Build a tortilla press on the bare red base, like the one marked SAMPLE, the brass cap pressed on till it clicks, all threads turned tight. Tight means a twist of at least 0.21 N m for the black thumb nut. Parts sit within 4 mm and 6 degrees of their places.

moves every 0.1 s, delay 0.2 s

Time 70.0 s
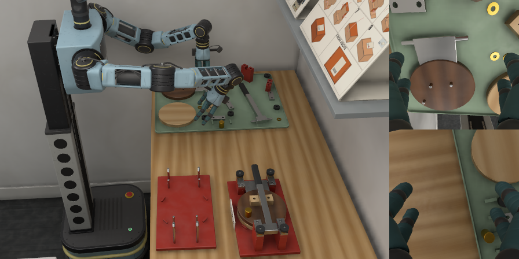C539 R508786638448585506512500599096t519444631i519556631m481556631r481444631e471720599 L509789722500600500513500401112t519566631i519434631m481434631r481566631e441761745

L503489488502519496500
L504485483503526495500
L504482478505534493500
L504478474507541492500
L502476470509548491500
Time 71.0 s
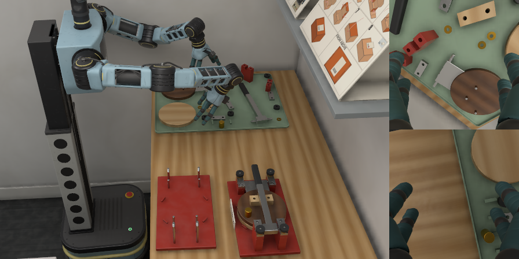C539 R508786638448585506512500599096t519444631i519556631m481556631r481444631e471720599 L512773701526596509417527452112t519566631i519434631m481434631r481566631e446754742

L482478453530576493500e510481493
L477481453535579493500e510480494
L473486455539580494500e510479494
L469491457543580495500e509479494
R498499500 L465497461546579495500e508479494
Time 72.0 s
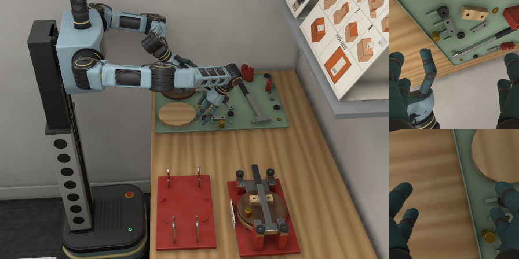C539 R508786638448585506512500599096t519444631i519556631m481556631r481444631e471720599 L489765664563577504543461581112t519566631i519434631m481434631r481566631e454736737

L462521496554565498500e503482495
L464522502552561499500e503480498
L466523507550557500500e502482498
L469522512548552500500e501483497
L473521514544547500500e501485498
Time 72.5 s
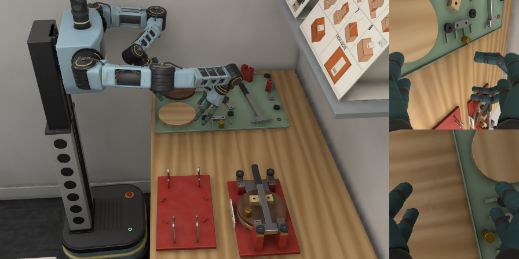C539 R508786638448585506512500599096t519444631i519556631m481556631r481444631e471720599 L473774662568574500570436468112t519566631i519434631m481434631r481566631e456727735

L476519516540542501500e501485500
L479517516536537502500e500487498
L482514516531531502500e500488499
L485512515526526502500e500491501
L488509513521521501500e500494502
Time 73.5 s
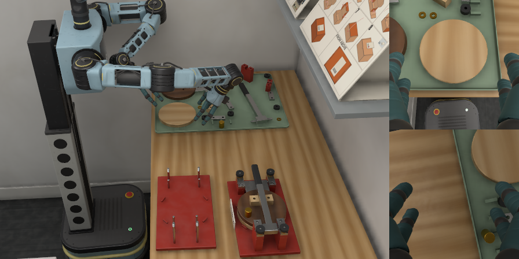C539 R508786638448585506512500599096t519444631i519556631m481556631r481444631e471720599 L460786673567574503505500400112t519566631i519434631m481434631r481566631e456718734

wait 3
L498499500
hold
hold
L498499501
hold
hold
R494499513 Lt500497500i500504500m500504500r500496500
R489500527 Lt500495500i500505500m500505500r500495500
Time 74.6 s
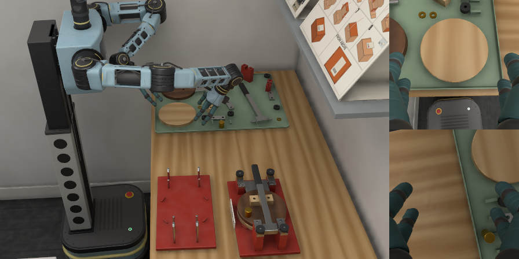C539 R508786638448585506512500599096t519444631i519556631m481556631r481444631e471720599 L459785673567575503505500400112t519566631i519434631m481434631r481566631e456718734

R483500543 Lt500495500i500505500m500505500r500495500
R479500554 L499500501t500495500i500505500m500505500r500495500
R477499560 L499500501500499499500t500495500i500505500m500505500r500495500
R477500559 Lt500499500i500501500m500501500r500499500
R480500551 Lt500493501i500510502m500510502r500490502
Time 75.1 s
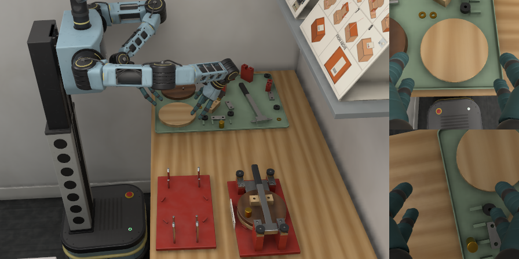C539 R502786653448585506512501599096t519444631i519556631m481556631r481444631e472720606 L459785673567575503505500400102t519559631i519441631m481441631r481559631e456718734

R484500539 L498500500t500499500i500501500m500501500r500499500
R490499523 Lt500494501i500509501m500509501r500491501
R495499510 Lt500502499i500497499m500497499r500503499
L499500499i500497499m500497499r500503499
Li500496499m500496499r500504499
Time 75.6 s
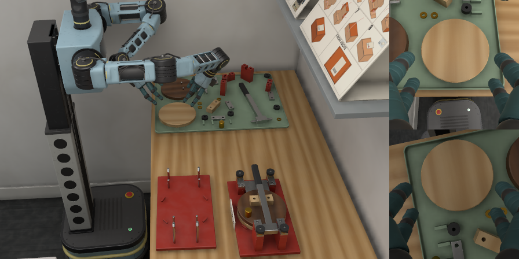C539 R495786671448585506512501599096t519444631i519556631m481556631r481444631e472721615 L459786673567574504506500400090t519553632i519448632m481448632r481552632e456718733

hold
R498500500 L499500500
R498505500e500504502 L499505501e500506503
R498513500e500512503 L499513500e500514503
R499521500e500521503 L499521500e500522502
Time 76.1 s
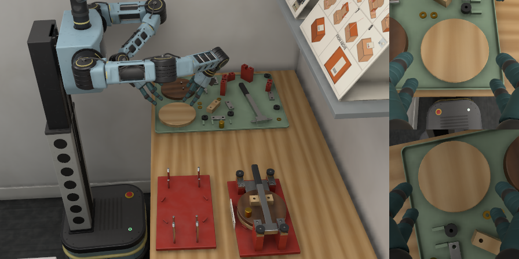C539 R495787672448585506512500599096t519444631i519556631m481556631r481444631e472721615 L459786673567574504506500400096t519556631i519444631m481444631r481556631e456719733

R499524500e500525502 L499525500e500525502
R499522500e500524502 L499522500e500523502
R499514500e500517501 L499515500e500516503
hold
hold
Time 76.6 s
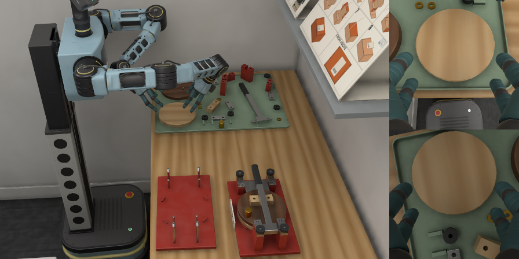C539 R495796672448585506512500599096t519444631i519556631m481556631r481444631e472730615 L459796673567574504506500400096t519556631i519444631m481444631r481556631e456729733

hold
hold
R499503500 L500502500
R500513500 L504512500
R500525500501500500500 L508524500
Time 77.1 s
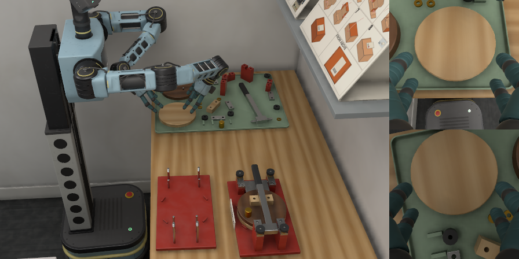C539 R495797672448585506512500599096t519444631i519556631m481556631r481444631e472731615 L459796673567574504506500400096t519556631i519444631m481444631r481556631e456729733

R500532500 L509531500500501500500
R500532500 L508532500
R499527500 L504527500
R498521500 L501521500
R497513500 L501513500
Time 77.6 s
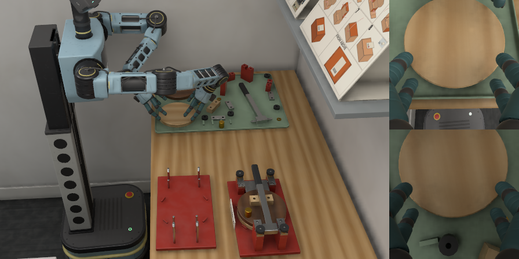C539 R496809672447585507512500599096t519444631i519556631m481556631r481444631e471738619 L463808673567574504505500400096t519556631i519444631m481444631r481556631e456734732

R495506500 L502506500
R493501500 L505502500
R492500500 L506500500
R492499500 L506500500
R492499500 L506499500
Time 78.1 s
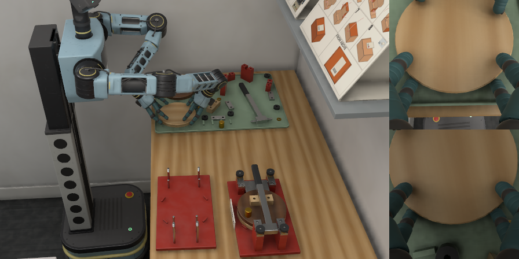C539 R494812672448585507512500599096t519444631i519556631m481556631r481444631e471739618 L465812673567574503505500400096t519556631i519444631m481444631r481556631e456735732

R492500500 L506499500
R493500500 Lm500504501
Rr500502500 Lr500497500
R494500501500499501500m500496501 L503500500m500507502r500496501
Rm500495501r500503501 Lm500509502r500495501
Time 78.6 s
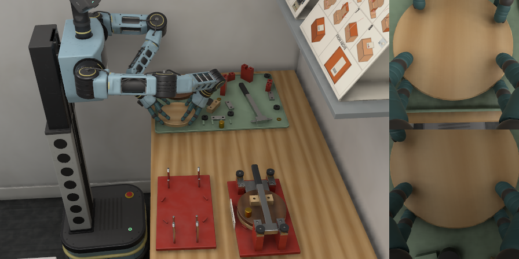C539 R493812672448585507513500599096t519444631i519556631m481560630r481442631e471738616 L466812673567575503505500400096t519556631i519444631m481439630r481559630e456735732

Rm500494501 Lm500510502
Rm500493502r500504501 Lm500511502r500494501
Rm500493502r500505501 Lm500512503r500493502
Rm500492502 Lm500512503
R495499501r500506501 L503499500m500513503r500492502
R495497501m500491502 L503496500m500514503r500491502
R495492500m500490502 L503492500m500515503
R495484499r500507502 L502484498500500499500m500516503r500490502
R494475497m500489502 L502475496m500517503r500489502
R494464495r500508502 L502463494
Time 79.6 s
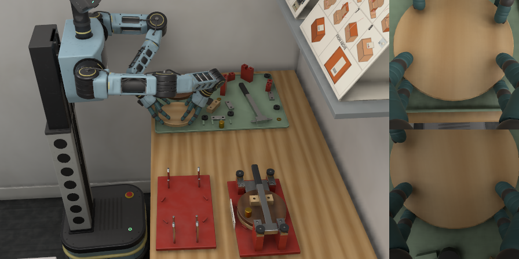C539 R493811672448585507513500599096t519444631i519556631m481559630r481442630e472737615 L466810673566575504505500400096t519556631i519444631m481440630r481559630e456734733

R494455494m500489502 L502454493m500518504r500488503
R494449493m500488503r500509502 L502449492m500519504r500487503
R494448491 L502448490e498478505
R494451484m500488503r500510502 L502450484m500520503r500486503
R494457476500500502500m500487502r500511502 L502456476500501499500r500485503e498478487
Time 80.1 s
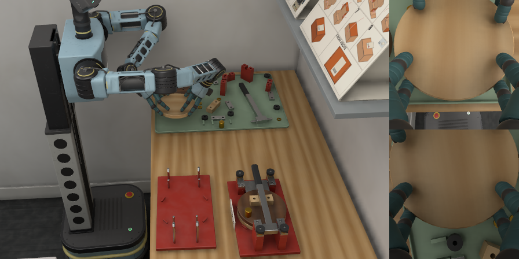C539 R493793669449586507513499599096t519444631i519556631m481558631r481441630e472726608 L466793670566575504505500400096t519556631i519444631m481440630r481559630e456724734

R493469465 L501469464m500521503r500484503e497475470
R492481456500501502500r500512502 L500481456500502498500m500521503r500483503
R492492453m500486502 L500491454500502498500m500522503
R492497458r500513502 L500496459m500523503r500482503
R493499474 L501498474r500481503
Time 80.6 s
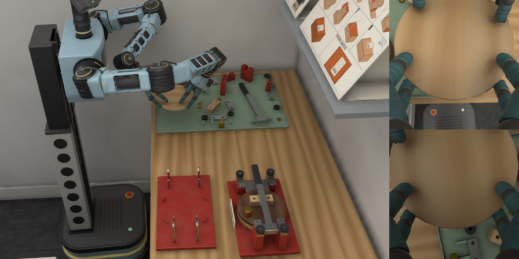C539 R492779655449585508514499599096t519444631i519556631m481558631r481441630e469719593 L465779657566575503504501400096t519556631i519444631m481441631r481560630e455717721

R493499489r500514502 Lm500524503
R494499499499500501500m500485502 Lm500524502r500480502
Rr500514503 L503499501m500525502
Rr500515503 Lr500479502
Rm500484503 Lm500526502r500479503
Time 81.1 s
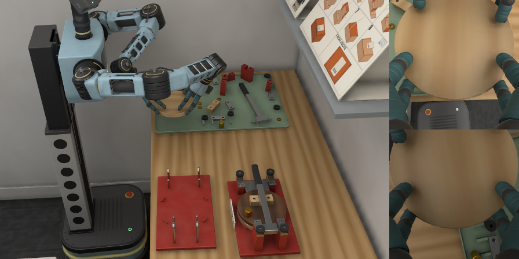C539 R492778646449585508515499599096t519444631i519556631m481558631r481442630e467719587 L465778648566575503504500400096t519556631i519444631m481441630r481559630e454717715

Lm500527502r500478503
Rm500484503r500516503 Lm500528502 B500499500
Rm500483503r500517503 Lr500477503 B501497499
Lm500529502 B501496498
Rr500517502 Lr500476503 B501495498
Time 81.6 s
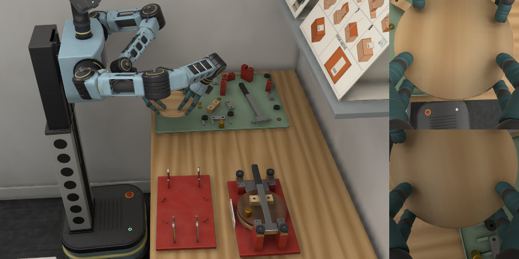C539 R492778646449585508515500599096t519444631i519556631m481558631r481442631e467719587 L465778647566575502503500400096t519556631i519444631m481441630r481559630e455717714

Rm500482502r500518502 Lm500530502r500475503 B501493498
B502492497
Rm500481502r500518502 Lm500531502r500474503 B502491497
Lm500532502 B502491497
Rr500519502 Lr500473503 B502490497
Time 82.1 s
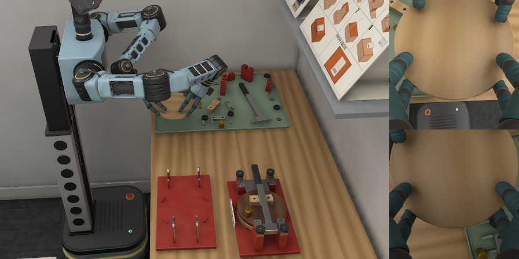C539 R493778641449585509516499599096t519444631i519556631m481558631r481442631e468719582 L466778643566575502502500400096t519556631i519444631m481441630r481559630e456717710

Rm500481502 Lm500533502 B502490496
Rm500480502 B502490496
Rr500520502 Lm500534502r500472503 B502491496
Lm500535502 B502491497
Rm500479502 Lr500471503 B501492498
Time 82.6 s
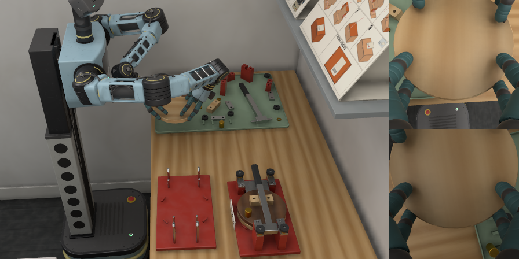C539 R495778634449585510517499598096t519444631i519556631m481558631r481442631e468719576 L468778636566575501501500400096t519556631i519444631m481441630r481559630e459717704

Rr500521502 Lm500536501r500471502 B501493498
R494500502 Lr500470502 B501495498
Lm500537501 B501496498
Rm500478502r500522502 Lr500469502 B501497499
Lm500538501
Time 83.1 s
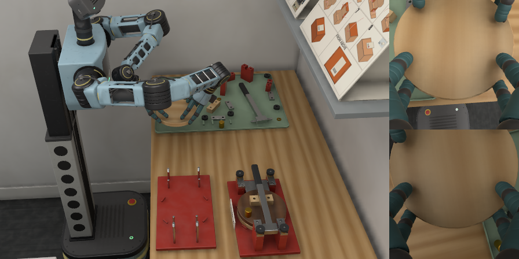C539 R495778630449585510518499598096t519444631i519556631m481558631r481442631e469719572 L468778632566575500500500400096t519556631i519444631m481441630r481558631e460717700

Lr500468502
Rm500477502r500523502 Lm500539501 B500498499
B501496498
Lm500540500r500467501 B501495498
B501494498
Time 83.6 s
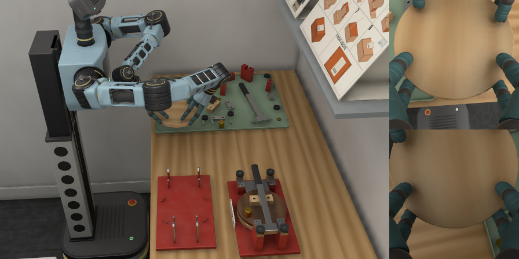C539 R496778629449585510518500598096t519444631i519556631m481557631r481442631e469719570 L469778631566575500500500400096t519556631i519444631m481441630r481558631e461717698

Rm500476502r500524502 Lm500541500r500466501 B501492497
B502491497
Lm500542500r500466501 B502491497
Lr500465501 B502490497
Rm500475502r500525502 Lm500543500 B502490496
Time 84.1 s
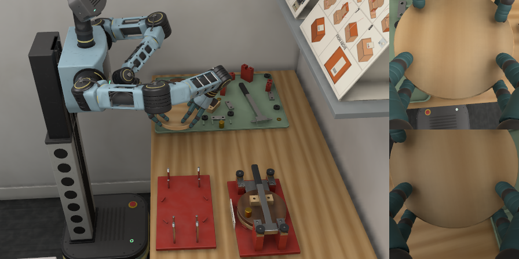C539 R497778623449585511519499598096t519444631i519556631m481557631r481443631e469719565 L470778626566575499499500400096t519556631i519444631m481441630r481558631e462717693

B502490496
Lr500464500 B502491497
Rm500474502 Lm500544499 B502491497
Rr500526502 Lr500463500 B502492497
Lm500545499 B501493497
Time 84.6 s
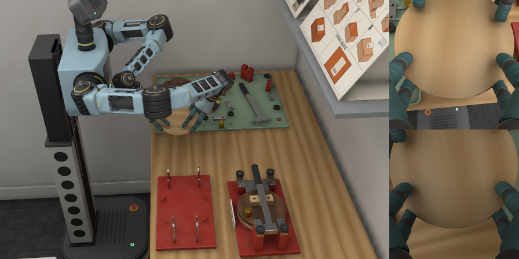C539 R498779616449585511521499598096t519444631i519556631m481557631r481443631e470719559 L471778619566575499498500400096t519556631i519444631m481442631r481558631e465717687

Lr500463500 B501495498
Rm500473502r500527502 B501496499
Lm500546499r500462500
hold
B500499499
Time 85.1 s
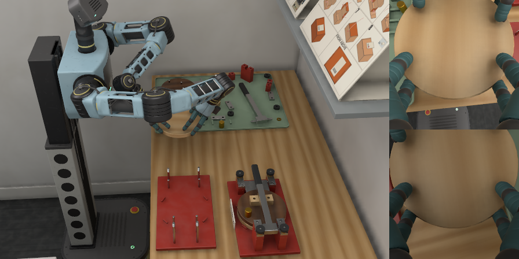C539 R499778612449585512521499598096t519444631i519556631m481557631r481443631e470719556 L472778616566575498497500400096t519556631i519444631m481442631r481558631e466717684

Rm500472502r500528502 Lr500461499 B500497499
B501496499
B501495498
Rr500528502 Lr500461499 B501494497
Rm500471502r500529502 Lr500461499 B502492497
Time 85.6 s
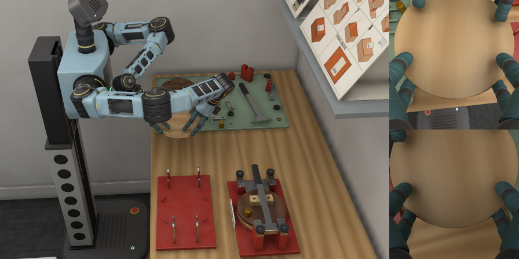C539 R499778611449585512522499598096t519444631i519556631m481557631r481443631e470719554 L472778614566575498496500400096t519556631i519444631m481442631r481557631e466717682

B502491497
Lr500460499 B502491497
B502491497
Rm500470502r500529502 B502490497
B502490496
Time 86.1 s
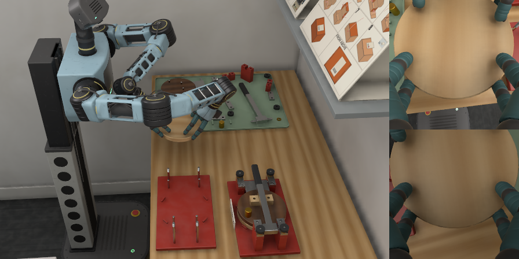C539 R500779605450585512523499597096t519444631i519556631m481557631r481443631e470719548 L473778609566575497495500400096t519556631i519444631m481442631r481557631e468717677

Rr500530502 B502490496
Lr500459499 B502491497
Rm500469502 B501492498
B501493497
B501494498
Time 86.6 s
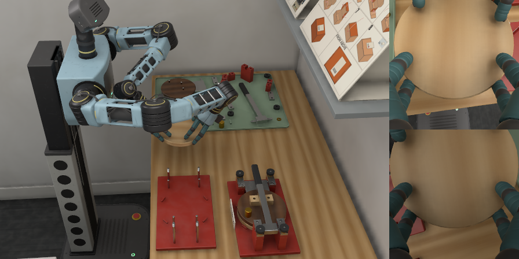C539 R501779598450585513524499597096t519444631i519556631m481557631r481443631e471719542 L474778602566575496494500400096t519556631i519444631m481442631r481557631e470717670

B501496498
Rm500469502r500531502 B501497499
Rm500468502 Lr500458499
hold
B500499499
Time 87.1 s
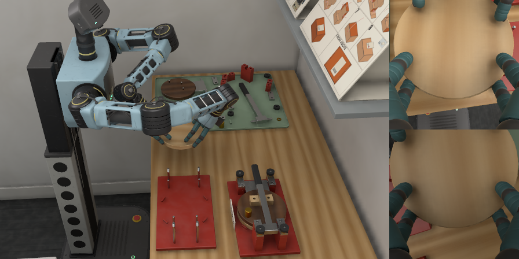C539 R501778595450585513525499597096t519444631i519556631m481557631r481443631e471719539 L474778599566575496493500400096t519556631i519444631m481442631r481557631e471717668

B501497499
Rm500468501 B501495498
B501493498
Rm500467501r500531501 B501492497
Lr500457498 B502492497
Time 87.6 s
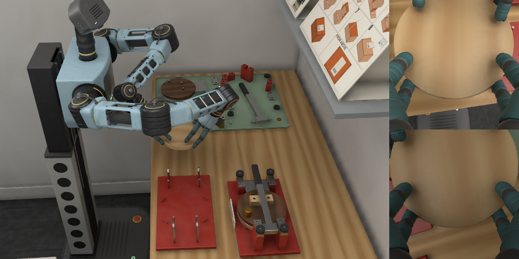C539 R501778593450586513525500597096t519444631i519556631m481557631r481443631e471719537 L474778598566575495493500400096t519556631i519444631m481442631r481557631e471717665

B502491497
B502490497
Rr500532501 B502490496
B502491496
B502491497
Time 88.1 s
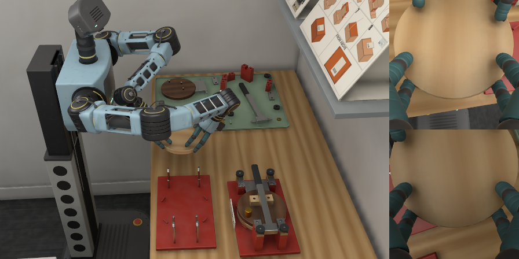C539 R502778587450585514526500596096t519444631i519556631m481557631r481443631e471719531 L475778592566575495491500400096t519556631i519444631m481441631r481557631e473717659

Rm500466500 Lr500456498 B502491497
B501492497
B501493497
B501494498
B501495499
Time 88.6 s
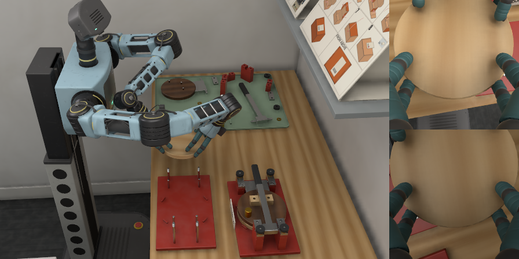C539 R503779581450585515528499596096t519444631i519556631m481556631r481443631e470719525 L476778586566575494490500400096t519556631i519444631m481441631r481557631e474717654

B501497499
hold
Rr500532500 B500499500
B500498499
Rr500532500 B501497499
